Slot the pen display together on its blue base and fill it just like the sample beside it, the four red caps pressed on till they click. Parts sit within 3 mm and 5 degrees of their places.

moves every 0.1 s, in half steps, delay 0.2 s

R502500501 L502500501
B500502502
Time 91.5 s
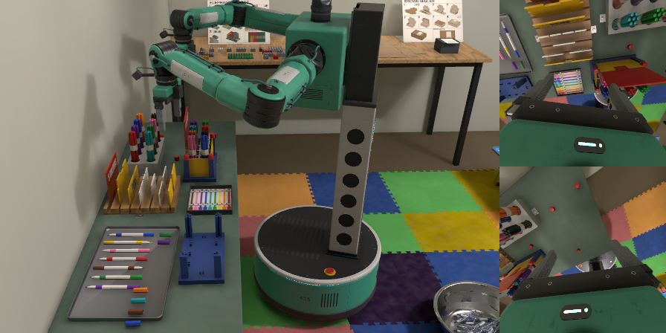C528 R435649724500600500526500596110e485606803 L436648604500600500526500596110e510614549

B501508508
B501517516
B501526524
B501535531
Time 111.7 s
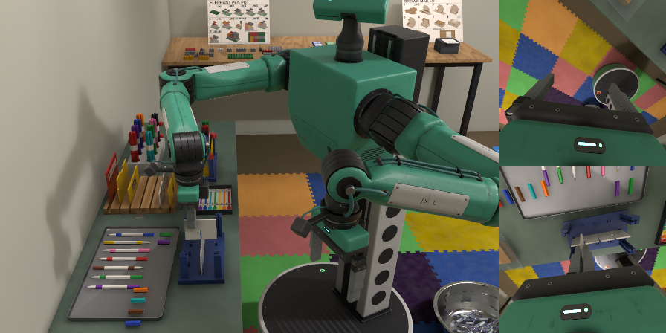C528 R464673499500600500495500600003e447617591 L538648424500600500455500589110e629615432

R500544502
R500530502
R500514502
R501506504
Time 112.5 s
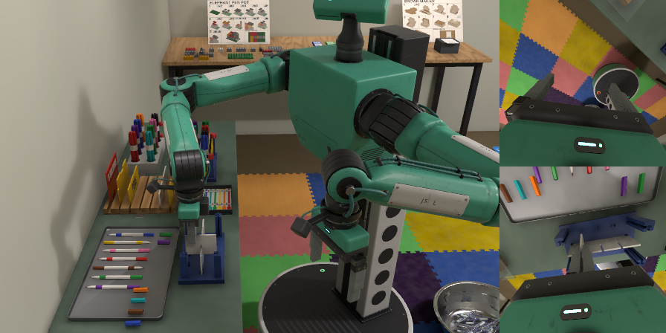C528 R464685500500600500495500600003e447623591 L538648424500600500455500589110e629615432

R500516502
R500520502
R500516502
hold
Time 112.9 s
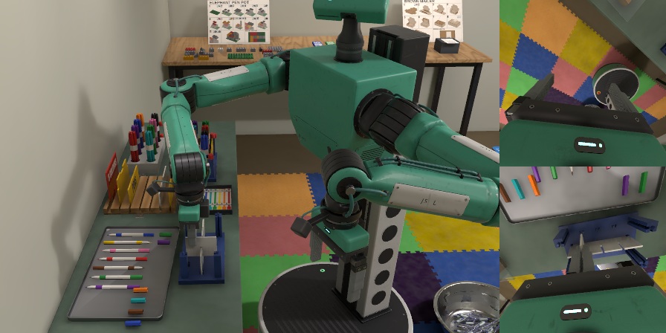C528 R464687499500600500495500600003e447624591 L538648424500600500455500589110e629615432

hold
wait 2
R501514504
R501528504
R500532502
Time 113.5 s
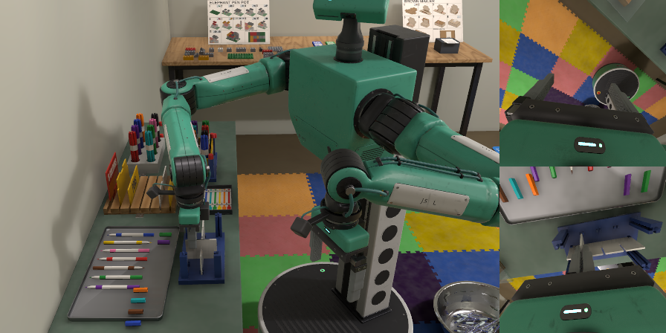C528 R464688499500600500495500600003e447625591 L538648424500600500455500589110e629615432

R500526502
R501518504
hold
hold
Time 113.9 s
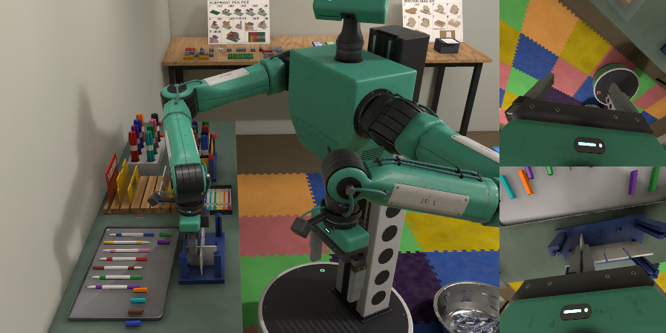C528 R464694499500600500495500600003e448628591 L538648424500600500455500589110e629615432

R500504502500498500513
hold
R500502502500500500500
hold
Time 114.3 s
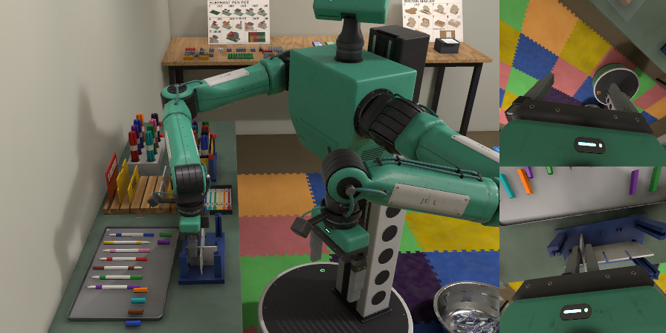C528 R464694499500600500495500600016e448628591 L538648424500600500455500589110e629615432

hold
hold
hold
R501476504
R498450509500504500500
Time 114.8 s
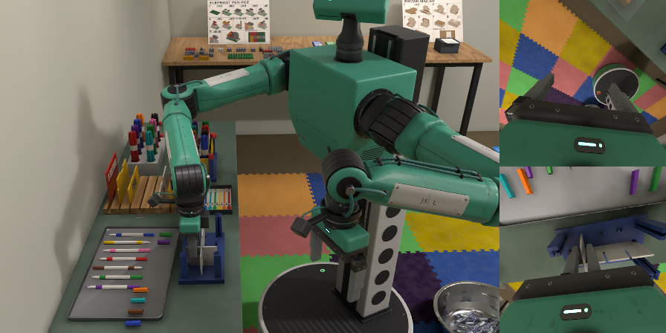C528 R464694499500600500495500600016e448628591 L538648424500600500455500589110e629615432

R491432525500512500500
R485432543500522500500
R475448559500530500500
R472470570500536500500
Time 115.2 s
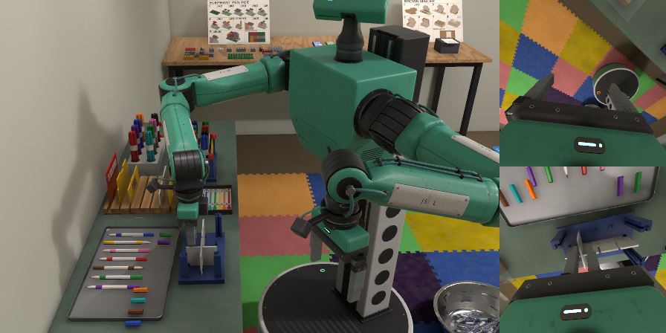C528 R463684502500600500501500600016e446624593 L538648424500600500455500589110e629615432

R470488575500540500500
R472498574500540500500
R472506572500540500500
R472510572500538500500
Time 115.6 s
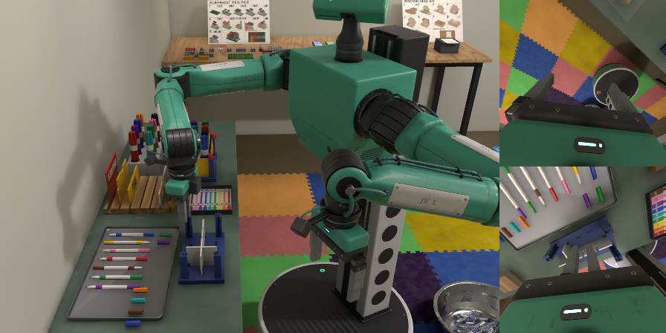C528 R457678517500600500527500596016e441619607 L538648424500600500455500589110e629615432

R470512575500538500500
R470512575500540500500
R470512575502540500500
R472512574502538500500
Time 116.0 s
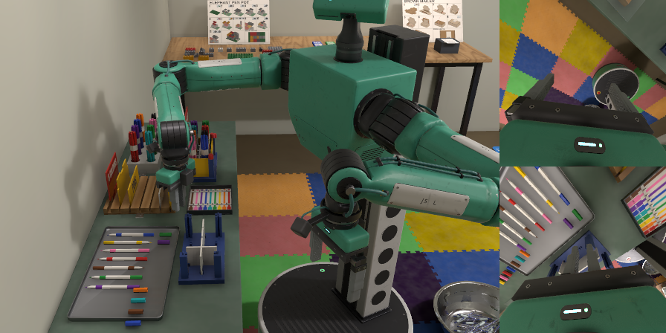C528 R451679532500600500553501585016e437620622 L538648424500600500455500589110e629615432

R472512574500538500500
R472512574500540500500
R470512575500540500500
R470510575500540500500
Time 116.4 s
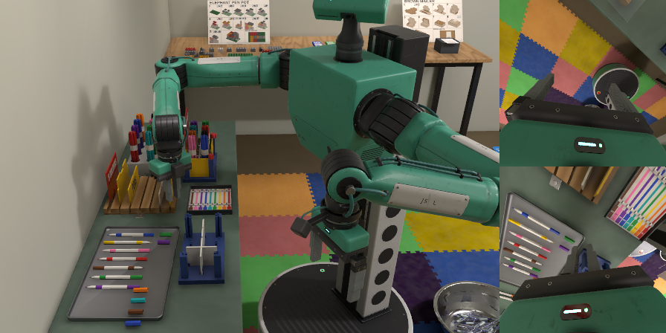C528 R445682547500600500575500566016e436621638 L538648424500600500455500589110e629615432

R470510573500538500500e509492572
R472512572500538500500e511492565
R472514574500538500500e514492567
R472516574500538500500
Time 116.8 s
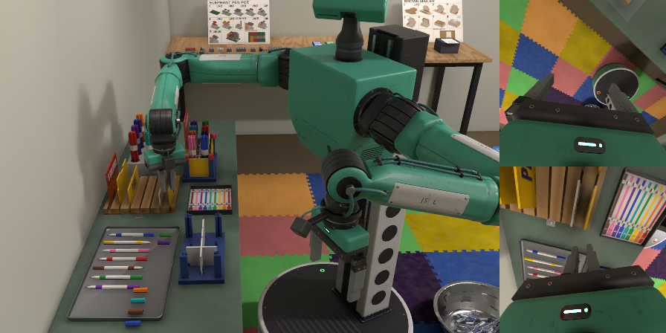C528 R438683562500600500591500542016e438622653 L538648424500600500455500589110e629614432

R472516570500538500500
R474516564500534500500
R481518550500526500500
R489516531500516500500
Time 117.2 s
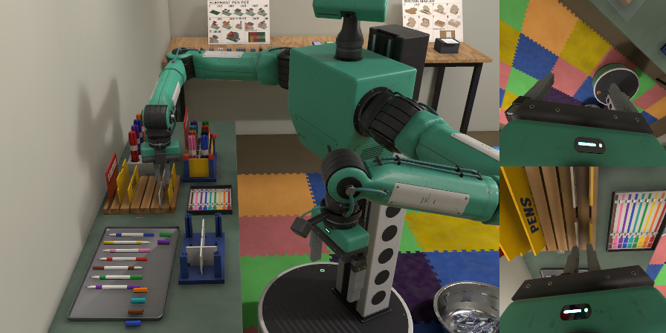C528 R432687577500600500599500515016e441622668 L538648424500600500455500589110e629614432

R496510517500508500500
R497504507
hold
hold
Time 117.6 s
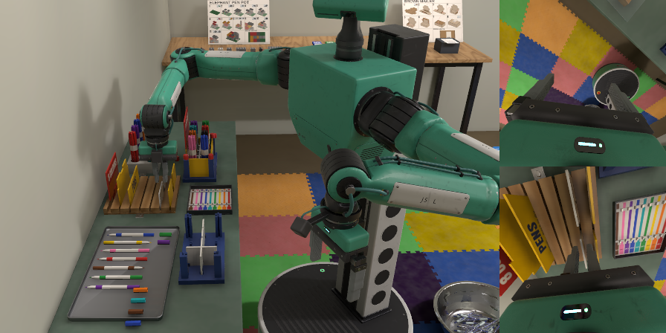C528 R430689582500600500600500505016e444623674 L538648424500600500455500589110e629614432

R502526501
R500546502
R500544502
R500524500500500502500
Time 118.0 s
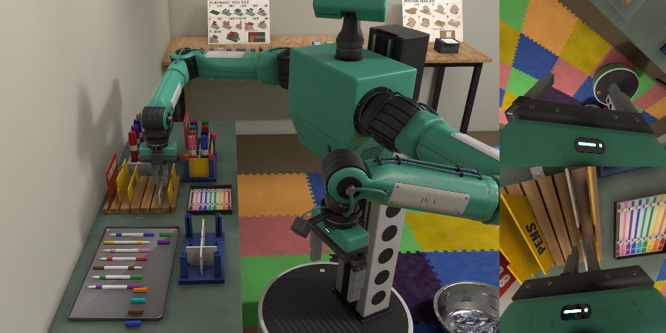C528 R430692582500600500600500505016e444624674 L538648424500600500455500589110e629614432

R502510500
R502504501
hold
R500502502500500500484
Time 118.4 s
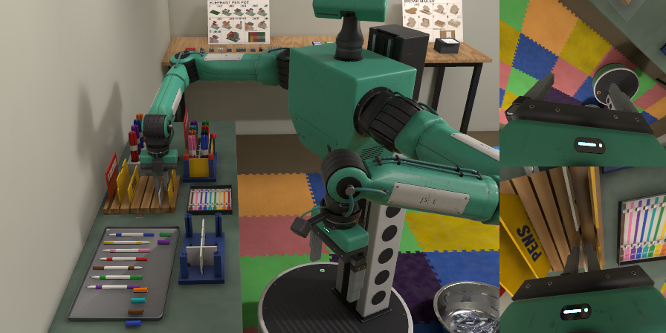C528 R430697582500600500600500505016e443627673 L538648424500600500455500589110e629614432

hold
hold
hold
hold
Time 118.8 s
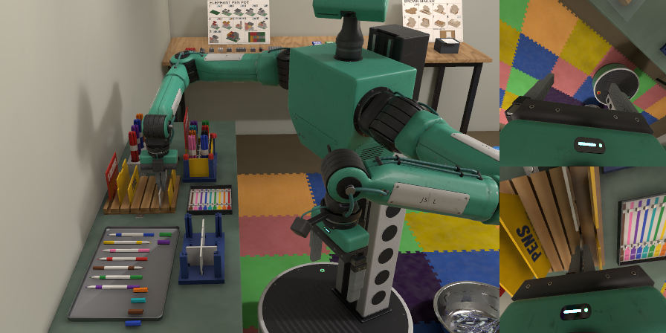C528 R430697582500600500600500505003e443627673 L538648424500600500455500589110e629614432

hold
R500478500
R499454496500498500500
R497446478500490500500
R494456458500480500500
R492468438500470500500
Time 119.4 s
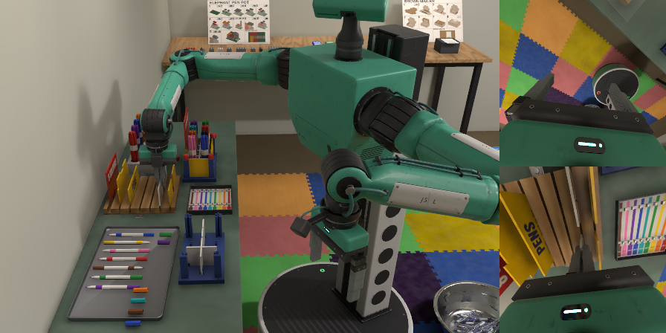C528 R430691581500600500600500506003e443625673 L538648424500600500455500589110e629614432

R493480426500462500500e478484425
R498486422500460500500e480480425
R501486426500460500500e483484422
R506486429500460500500
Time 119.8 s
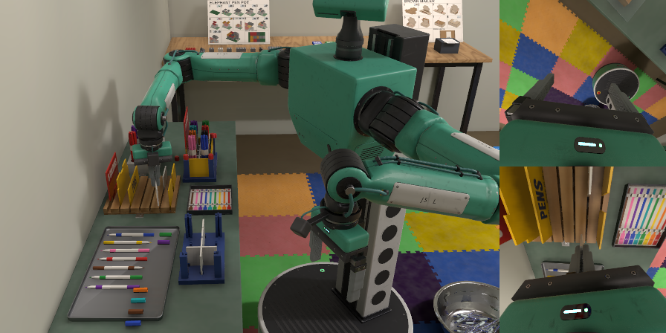C528 R428684567500600501596500529003e439622662 L538648424500600500455500589110e629614432

R510484428498462500500
R514488431498462500500
R517488434498460500500
R522488435500460500500
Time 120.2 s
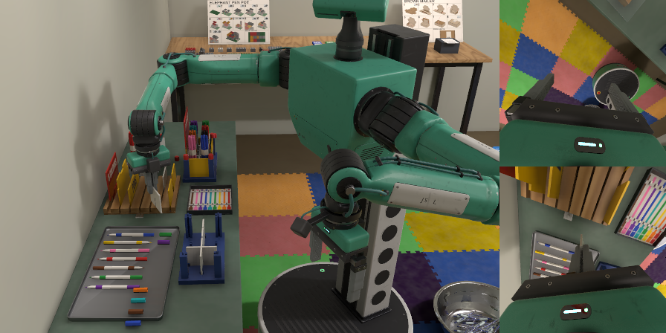C528 R429681552500600500584500555003e437620646 L538648424500600500455500589110e629614432

R526488438500462500500
R533488441498462500500
R536488442498460500500
R540488443500460500500
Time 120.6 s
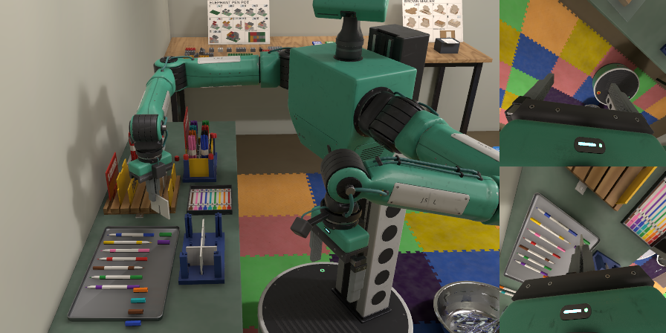C528 R434678538500600501565500576003e436620633 L538648424500600500455500589110e629614432

R545488446500462500500
R550486449498462500500
R552486451498460500500
R556488452500460500500
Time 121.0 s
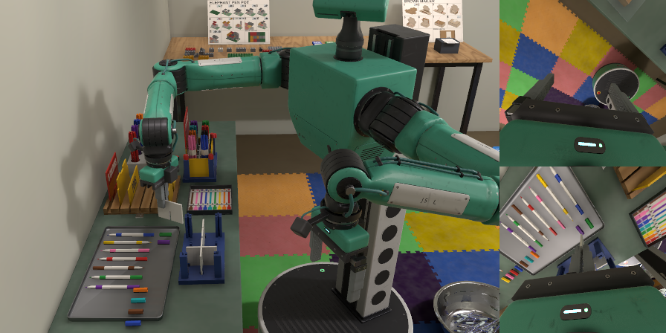C528 R443676526500600500540500592003e437619620 L538648424500600500455500589110e629614432

R561490455500462500500
R562490459500464500500
R559494463500466500500
R547500474500474500500
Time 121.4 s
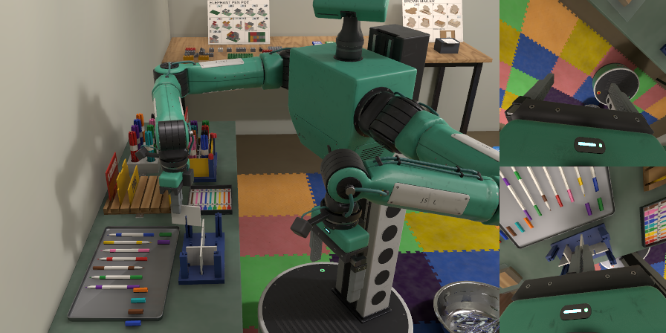C528 R455673515500600500513500599003e440617609 L538648424500600500455500589110e629614432

R533506484500482498500
R515506494
R504502501498498500500
hold
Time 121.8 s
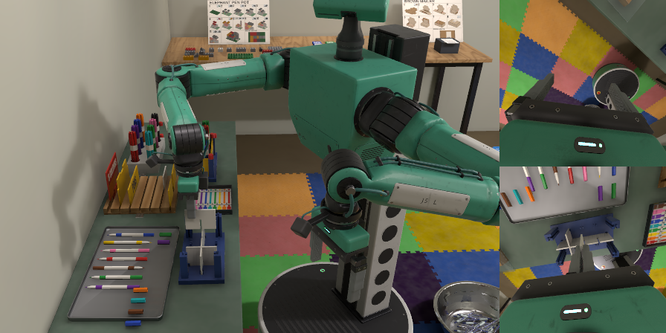C528 R464673510500600500495500600003e443617601 L538648424500600500455500589110e629614432

hold
R500514502
R499528502
R499544504
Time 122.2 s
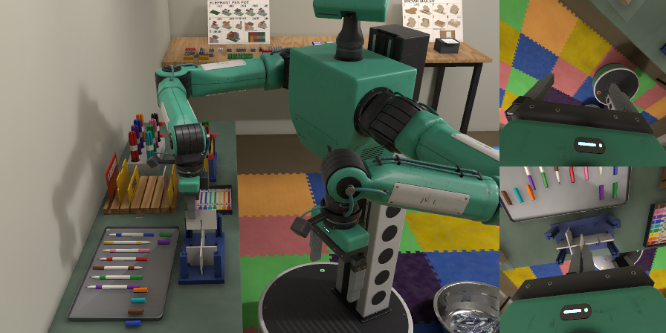C528 R464673510500600499495501600003e443617601 L538648424500600500455500589110e629614432

R501552504
R501546504
R500530502
R500516502
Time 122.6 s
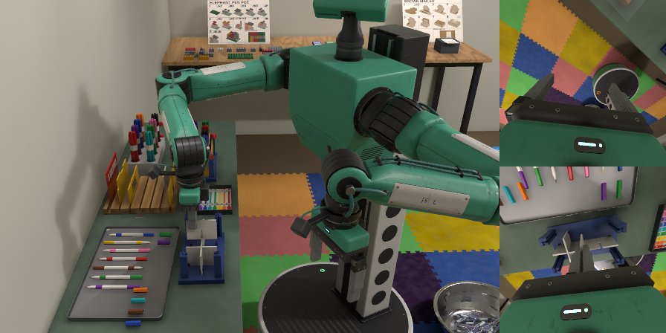C528 R463682510500600500495500600003e443622601 L538648424500600500455500589110e629614432

hold
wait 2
R501504504
R501508504
R501516504
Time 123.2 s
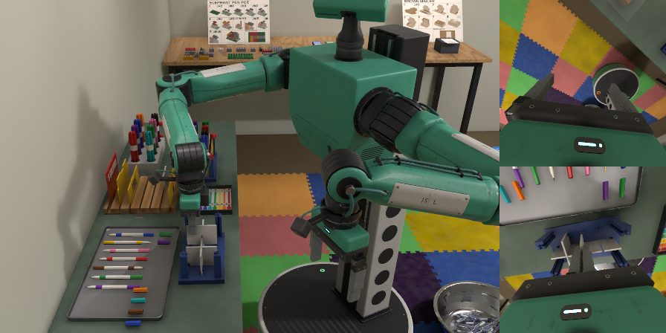C528 R463685510500600500495500600003e443624601 L538648424500600500455500589110e629614432

R500520502
hold
hold
hold
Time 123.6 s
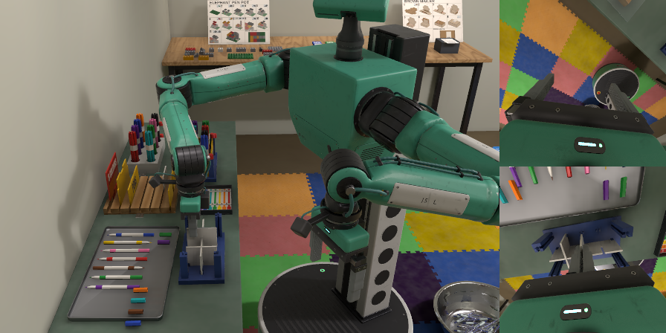C528 R463688510500600500495500600003e443625601 L538648424500600500455500589110e629614432

R501516504
R501530504
R500534502
R500526502
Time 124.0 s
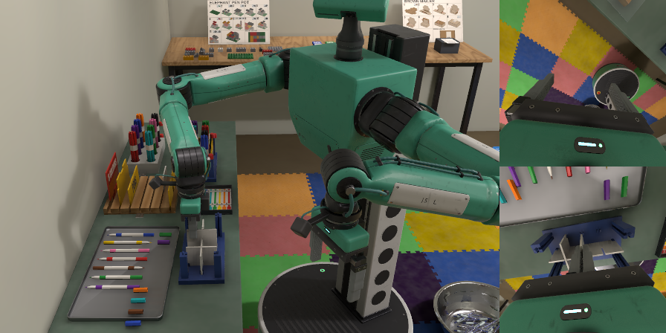C528 R463689510500600499495500600003e443626601 L538648424500600500455500589110e629614432

R501516504
hold
hold
R502504501500498500513
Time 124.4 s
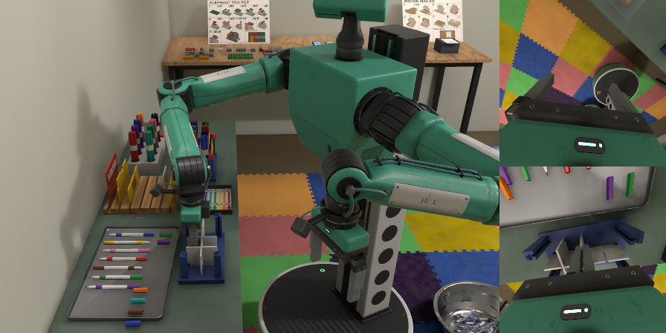C528 R463694510500600499495501600003e443629601 L538648424500600500455500589110e629614432

hold
hold
R500500502
hold
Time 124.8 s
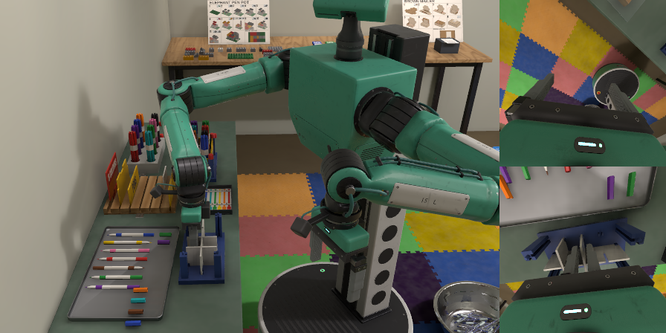C528 R463695510500600499495501600016e444629601 L538648424500600500455500589110e629614432

hold
R499474506500502500500
R498448511500504500500
R492430527500512500500
R486432544500520500500
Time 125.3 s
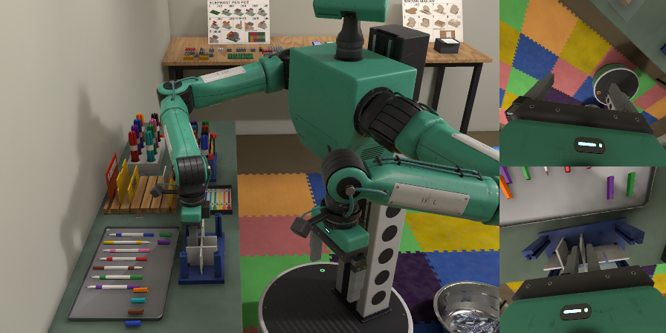C528 R463693510500600500495500600016e443628601 L538648424500600500455500589110e629614432

R477446567500530500500
R472468583500536500500e479470575 Le493494497
R469488587500540500500e481482583
R469502587500540500500e485492584
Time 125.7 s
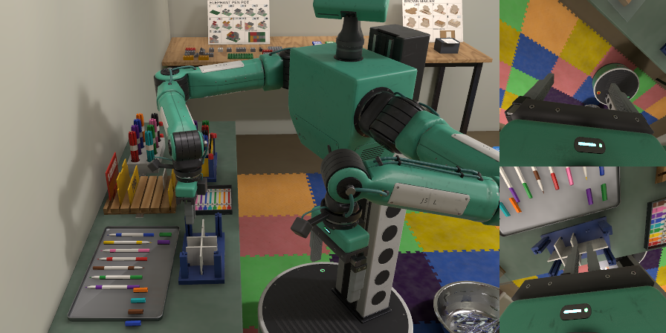C528 R461679518500600500509501600016e440621610 L538648424500600500455500589110e629614432

R470510589500540500500e489498585
R470512589500540500500e493496584
R470512589501540498500
R470510589501540498500
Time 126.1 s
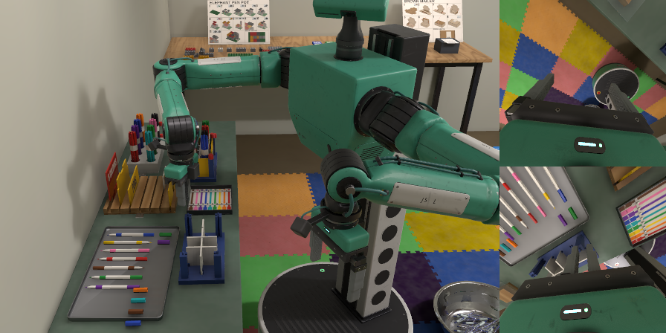C528 R454678537499600499537501593016e436619629 L538648424500600500455500589110e629614432

R470510589500540500500
R470512589500540502500
R470512589500540500500
R470512589500540500500
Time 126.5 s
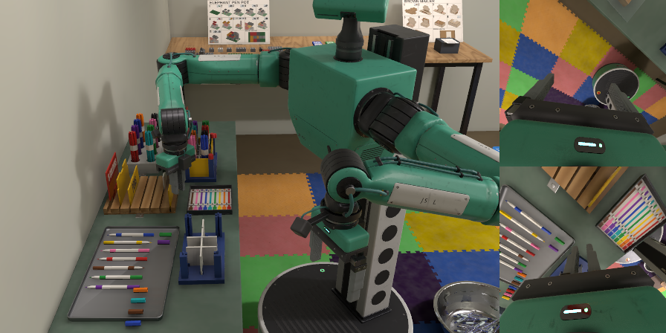C528 R447680555500600500562500578016e437620648 L538648424500600500455500589110e629614432

R470512589500538500500
R470512589502538500500e525492578
R471512587502540500500e528492576
R471512587500540500500e533492577 Le495494497
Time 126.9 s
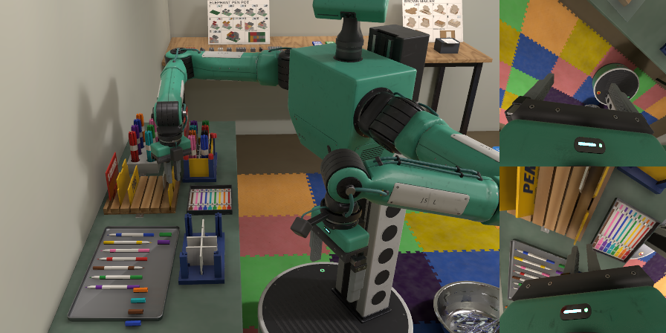C528 R441682573500600500582501557016e441621667 L538648424500600500455500589110e629614432

R470514589500540500500
R470514589500540500500
R472512581500536500500
R476518572500532500500
